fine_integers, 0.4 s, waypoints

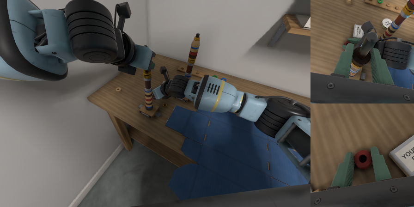R 681 -46 818, 63 43 -65, 57 -82 1, 29. L 564 -15 1050, 64 -42 -65, -54 -84 0, 29. Base. Head -6 49. Camera 208 -8 1259, 66 -7 -75, -10 -99 0
68102,-4624,81825,-25314,-7995,-11722,2919,56370,-1527,104973,25424,-7508,11780,2895,0,0,0,-1011,8507

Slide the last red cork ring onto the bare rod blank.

68112,-4638,81861,-25314,-7994,-11728,2522,56368,-1529,103730,25437,-7504,11798,4299,6,1,0,-1015,8490
